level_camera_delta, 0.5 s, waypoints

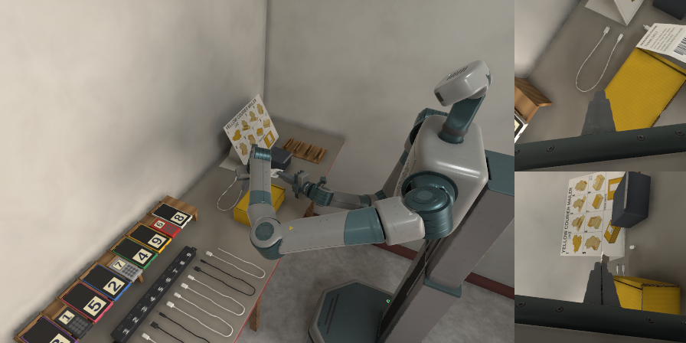R 129 959 1127, -64 17 75, 11 99 -13, 0. L -35 933 1003, -24 91 34, 95 14 29, 0. Base. Camera 1096, 1 64 77, 100 -2 0

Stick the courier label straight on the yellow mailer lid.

R455498395500497500499 L500500499 B500500500
